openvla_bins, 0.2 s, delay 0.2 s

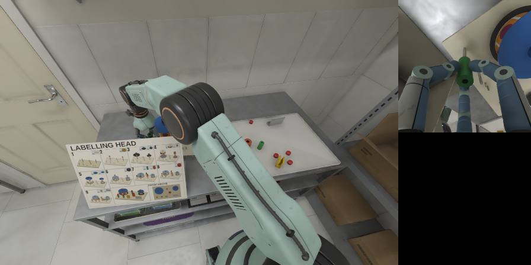R -237 19 754, 0 65 76, 86 -40 33, 19, tips 0 -16 146, 15 8 147, -17 9 146. Base. Head -12 50. Camera 1564, 0 -65 -76

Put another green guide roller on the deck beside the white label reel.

128 130 131 128 128 128 8 128 128 128 128 128 128 128 128 128 128 128 128 128 128
